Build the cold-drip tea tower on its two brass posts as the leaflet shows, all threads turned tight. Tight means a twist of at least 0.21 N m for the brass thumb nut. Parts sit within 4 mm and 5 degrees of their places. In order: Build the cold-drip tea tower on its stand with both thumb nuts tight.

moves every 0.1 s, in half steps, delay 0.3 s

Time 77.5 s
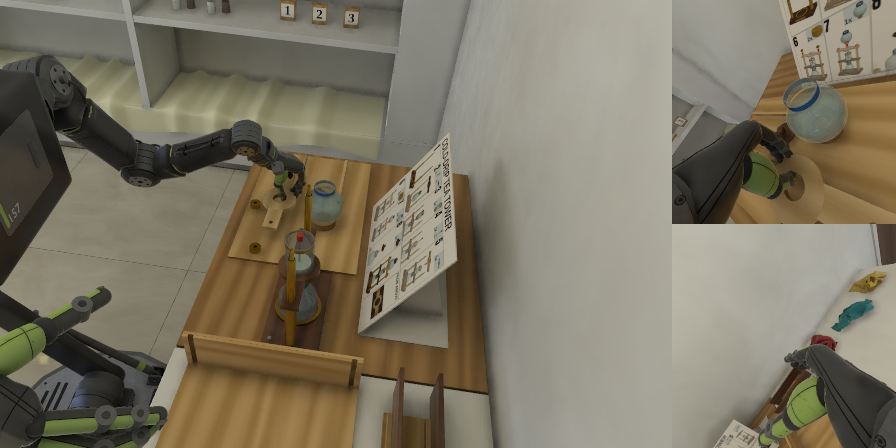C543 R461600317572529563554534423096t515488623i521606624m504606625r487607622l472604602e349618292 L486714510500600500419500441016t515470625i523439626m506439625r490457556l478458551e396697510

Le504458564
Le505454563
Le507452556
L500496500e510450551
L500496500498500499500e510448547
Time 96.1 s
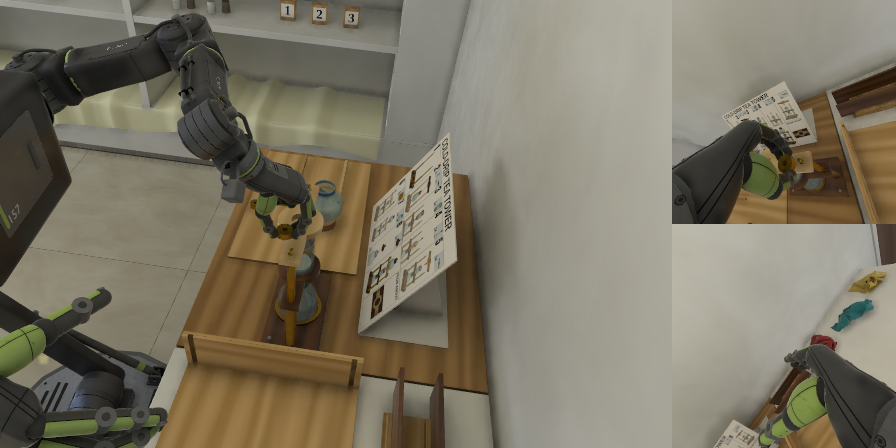C543 R461600317572529563554534423096t515488623i521606624m504606625r487607622l472604602e349619292 L490649408497600503404498473019t516468624i524435625m507434625r490457556l478458551e443603474

L498504503
hold
Lt502484494
hold
hold
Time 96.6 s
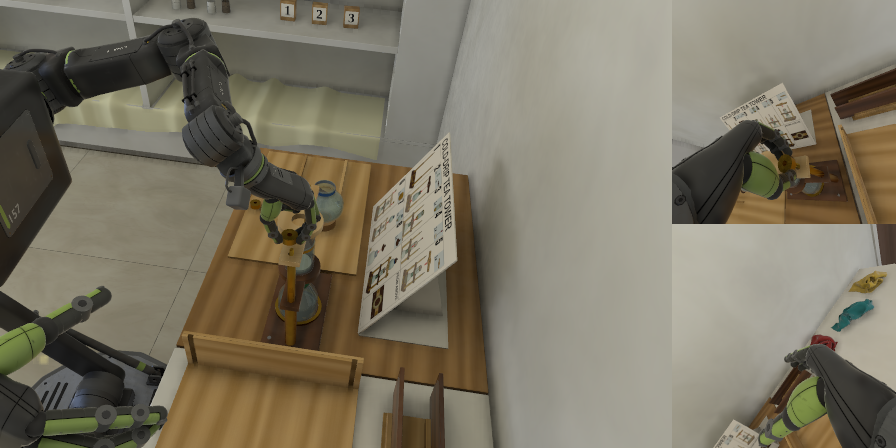C543 R461600317572529563554534423096t515488623i521606624m504606625r487607622l472604602e349619292 L491651408498600503404499473019t516468624i524435625m507434625r490457556l478458551e443604474

L501508503
L504516505
L502514504
L499506502
L497502501
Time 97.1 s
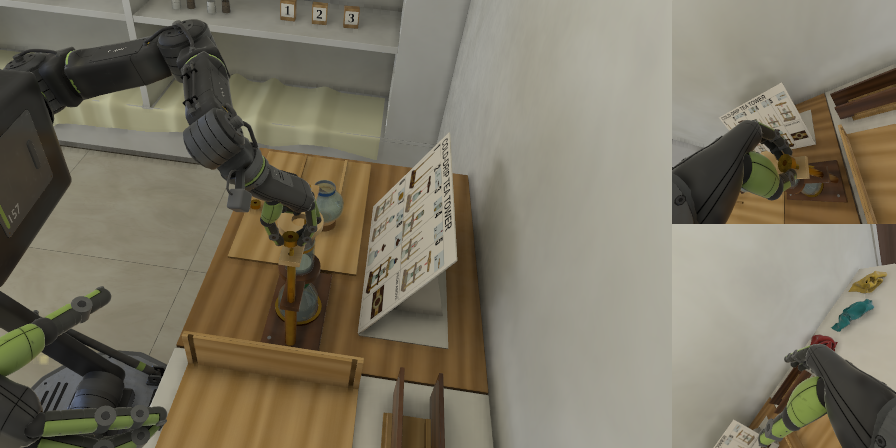C543 R461600317572529563554534423096t515488623i521606624m504606625r487607622l472604602e349619292 L491653408498600503404499473019t517468623i524435625m507434625r490457556l478458551e444605474

L496500502
hold
hold
hold
hold
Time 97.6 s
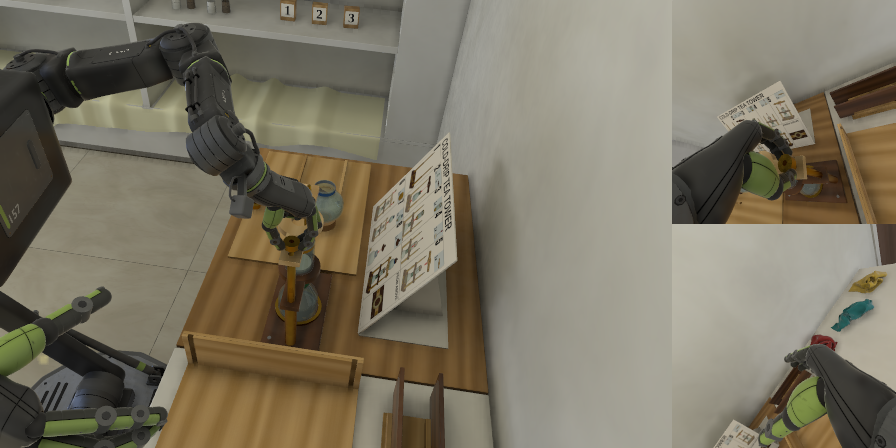C543 R461600317572529563554534423096t515488623i521606624m504606625r487607622l472604602e349619292 L492654408498600503404499473019t517468623i524435625m507434625r490457556l478458551e444606474

L498500503
L498502503
L498504503
L498504503
L496504502
L496504502
L496504502
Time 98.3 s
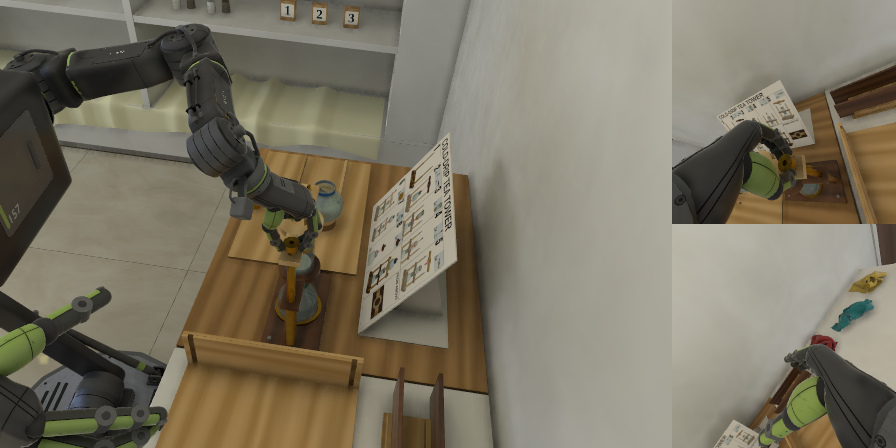C543 R461600317572529563554534423096t515488623i521606624m504606625r487607622l472604602e349619292 L492655408498600503404499473019t517468623i524435625m507434625r490457556l478458551e444607474

L496504502t500485495i498506499
L499506502
hold
L496500502
hold
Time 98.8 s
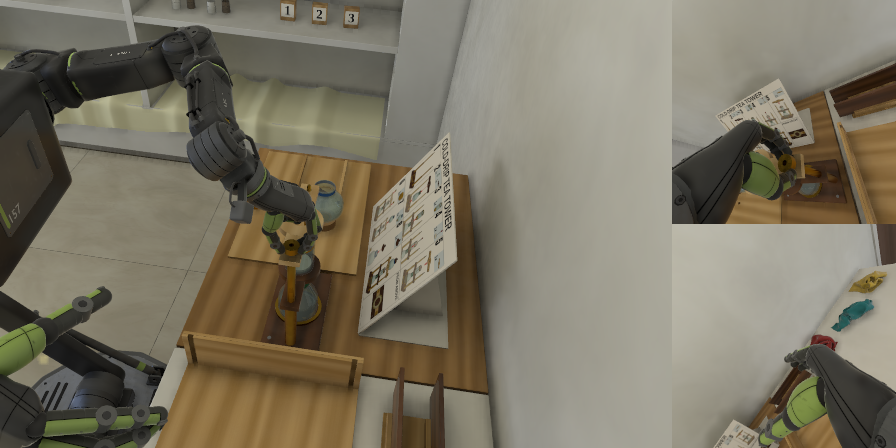C543 R461600317572529563554534423096t515488623i521606624m504606625r487607622l472604602e349619292 L492657408498600503404499473019t517468623i523434625m506434625r490457556l478458551e444608474

hold
L498498503498516499500
L500498504495534497500t499486495e500498540
L500498504495560497500
L501498503498584499500t499487496i500505498m500509496
L501498503500594500500m500508497
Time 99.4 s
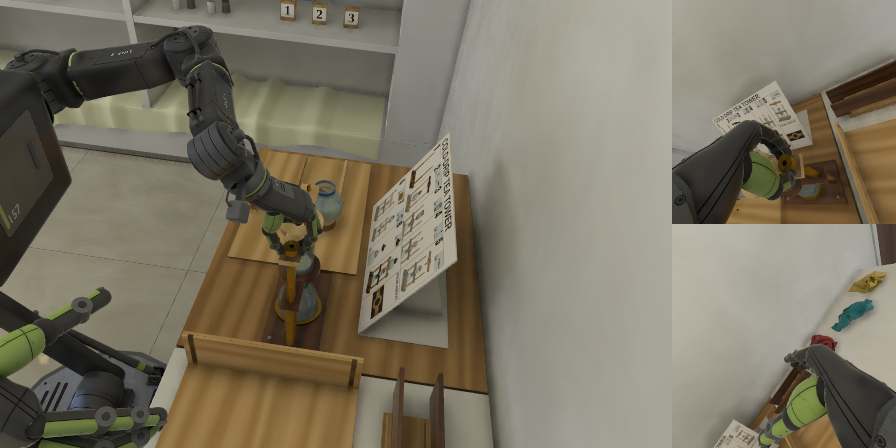C543 R461600317572529563554534423096t515488623i521606624m504606625r487607622l472604602e349619292 L492658408499600502402499482019t517468623i523434625m506434625r490457556l478458551e444608476

L501498503498594499500i500504499e498532558
L501498503498592499500
L501496503500588500500
L502498501499586502500
L502498501497586501500
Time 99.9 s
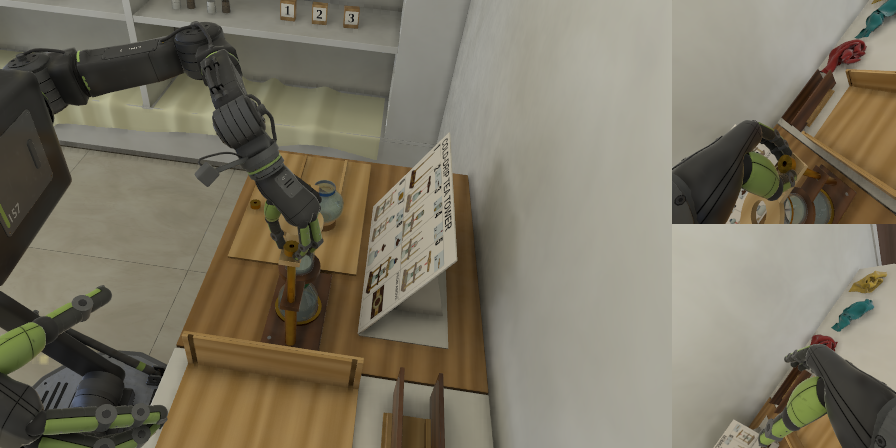C543 R461600317572529563554534423096t515488623i521606624m504606625r487607622l472604602e349619292 L492658408500600501423499564019t516469624i524435625m507435625r490457556l478458551e444615495

L499498502498590499500
L499498502500594500500t499487496i499503499m500506497
L498500499499580502500t499494499i500502500m500503499
L497500498499556502500t500501500i500501500m499500500
L496498500500524500500t499502500i500498500m500497500
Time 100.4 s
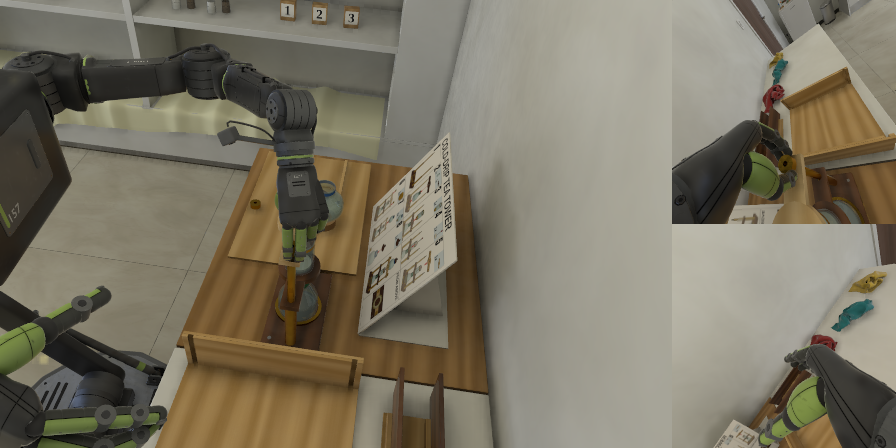C543 R461600317572529563554534423096t515488623i521606624m504606625r487607622l472604602e349619292 L492658409501600501497499600020t517469624i524435625m507435625r490457556l478458551e447625488

L497498501500490500500t499503500i500496500m500496500e498496511
Re499498502 L498498503502454501500e499492547
L497496505502426501500m500499500
L496496502500412500500r500500501l500500501
L494498501498412499500t499501500m500499500r500500503l500502504e489464543
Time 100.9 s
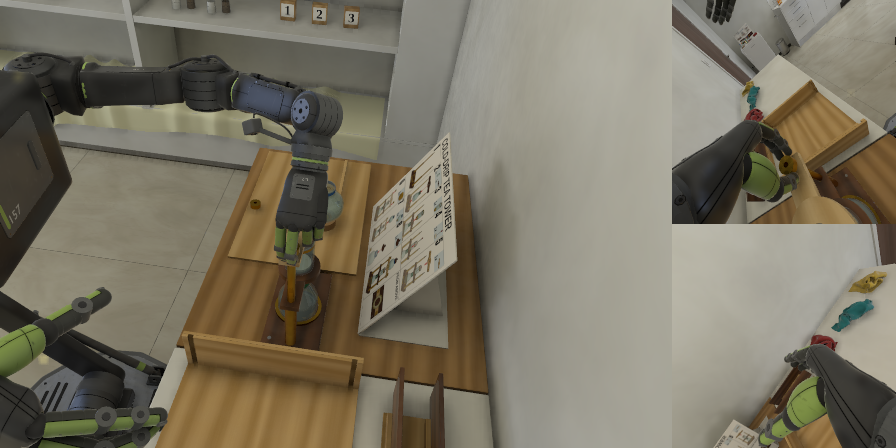C543 R461600317572529563554534423096t515488623i521606624m504606625r487607622l472604602e350619292 L492658408501600501512499599027t518474624i524432625m506432625r490457556l478458551e447625482

L496496500498414499500t498502500i500499500r500501503l500501503
L497496501499414502500r500502506l501502505
L497498501499412502500r500501504l500500503
L497498501498408499500r500500504l500500503
L497498501498404499500r500500502e500460441
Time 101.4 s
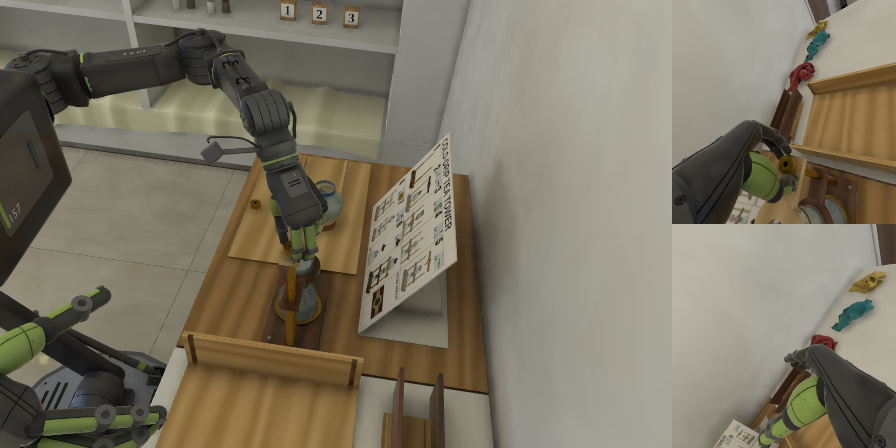C543 R461600317572529563554534423096t515488623i521606624m504606625r487607622l472604602e349619292 L492658408500600501430499572030t516475624i524430625m506430625r490459560l478460555e444615495

L497498501500402500500r500500502l501500501
L497498501500402500500r500500502l501500501
L497498501499400502500e495486407
L496498502501404503500t500496500i500505500m500504500r500501501l500501502
L496498502502426501500l500501501e494514423
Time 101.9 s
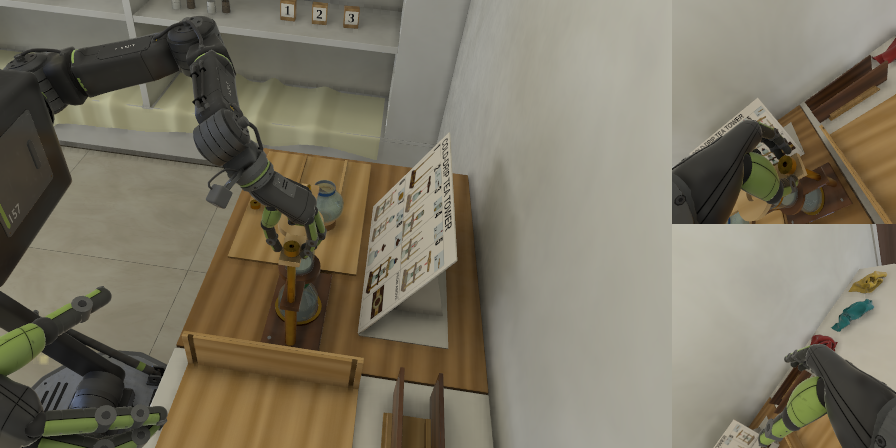C543 R461600317572529563554534423096t515488623i521606624m504606625r487607622l472604602e349619292 L492658408501600500400501490031t515476624i524430625m506430625r490459565l478460558e444607480

L496500502502452501500t500496500i500505500m500504500
L495500504502478501500t500497500i500505500m500501500
Lt500496500i500505500m500499500
Lt500496499i499502499m500502499
L496500502499500502500t500491497i498505498m500505498r500500497l501500498
